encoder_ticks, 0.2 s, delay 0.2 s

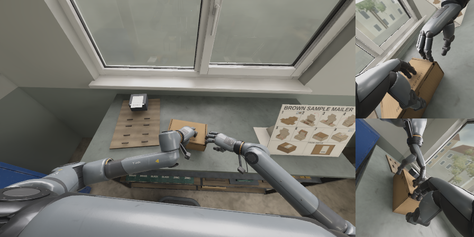R joints -16 53 -21 127 74 -30 -47, 426 -150 945, 30 32 -90, 44 79 42, 42, tips 17 16 123, 26 72 125, 6 77 125, -15 77 121. L joints 19 37 -65 121 0 -59 49, 434 -26 954, 11 -8 -99, -82 55 -13, 71, tips 17 -5 124, 28 -92 124, 6 -92 123, -16 -82 121. Torso joints 796. Base. Head 5 52. Camera 124 7 1544, 61 5 -79, 9 -100 0
1870,2648,1810,3495,2894,1704,1519,42,17,16,123,26,72,125,6,77,125,-15,77,121,2263,2469,1307,3422,2047,1371,2604,71,17,-5,124,28,-92,124,6,-92,123,-16,-82,121,796,0,0,2048,2106,2639

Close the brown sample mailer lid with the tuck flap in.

1960,2610,1749,3513,2692,1578,1707,43,17,17,123,26,76,125,6,78,125,-15,78,121,2272,2499,1327,3471,2085,1326,2589,61,17,-5,124,27,-87,125,6,-78,124,-16,-82,121,796,0,0,2048,2106,2639
